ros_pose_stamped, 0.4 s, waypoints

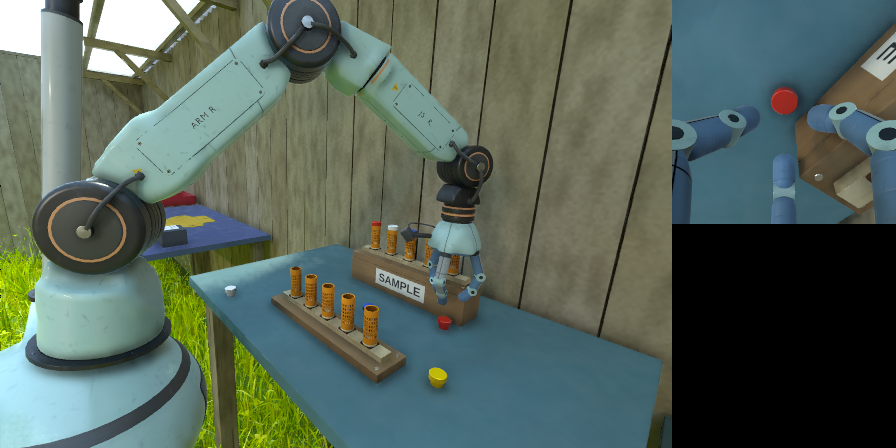R 490 -235 79, -1 0 -100, 99 16 -1, 40, tips 0 -28 147, 24 14 147, -24 14 147. Base. Camera -57 -517 346, 64 74 -22, 76 -65 2
pose: {position: {x: 0.4902, y: -0.2346, z: 0.0793}, orientation: {x: -0.648, y: -0.762, z: 0.002, w: 0.004}}
gripper: {position: 0.0398}
thumb: {thumb_x: 0.0000, thumb_y: -0.0281, thumb_z: 0.1468}
index: {index_x: 0.0240, index_y: 0.0139, index_z: 0.1469}
middle: {middle_x: -0.0241, middle_y: 0.0140, middle_z: 0.1467}
base: {forward: 0.0000, left: 0.0000, turn_left: 0.000}

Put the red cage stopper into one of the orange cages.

pose: {position: {x: 0.4905, y: -0.2338, z: 0.0399}, orientation: {x: -0.647, y: -0.762, z: 0.002, w: 0.004}}
gripper: {position: 0.0399}
index: {index_x: 0.0239, index_y: 0.0139, index_z: 0.1469}
middle: {middle_x: -0.0247, middle_y: 0.0142, middle_z: 0.1467}
base: {forward: 0.0001, left: 0.0000, turn_left: 0.000}
